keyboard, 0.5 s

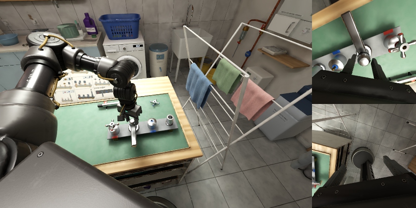R 393 324 57, 0 100 0, 64 0 -77, 110. L -127 529 384, 0 100 0, -91 0 41, 45. Base. Camera 649, 0 72 69, 100 0 0

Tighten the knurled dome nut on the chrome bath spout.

L> e5 x20
